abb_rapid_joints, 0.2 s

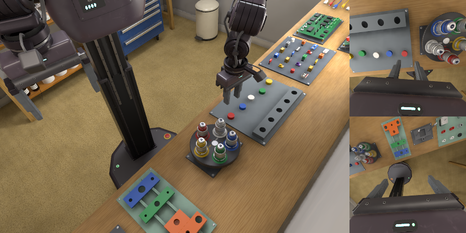R joints -29 136 50 123 -75 38 159, 393 -204 1258, 0 0 -100, 0 -100 0, 110. L joints 82 58 -104 111 -71 -12 143, 404 248 978, 0 0 -100, 3 -100 0, 37. Torso joints 883. Base. Camera 813 -184 1581, -58 29 -76, 55 83 -10
T_ROB_R: MoveAbsJ [-28.9,135.5,50.3,123.3,-74.7,37.6,159.1], vmax, fine, tool0;
T_ROB_R: g_MoveTo 110.0;
T_ROB_L: MoveAbsJ [81.9,57.9,-104.4,111.0,-71.2,-11.6,143.4], vmax, fine, tool0;
T_ROB_L: g_MoveTo 36.7;
Set_torso [883.0];
Set_base [0.0,0.0,0.0];

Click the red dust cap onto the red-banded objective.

T_ROB_R: MoveAbsJ [-29.1,135.6,50.2,123.2,-74.6,37.5,159.1], vmax, fine, tool0;
T_ROB_L: MoveAbsJ [79.1,58.1,-107.6,108.2,-65.8,-13.7,139.8], vmax, fine, tool0;
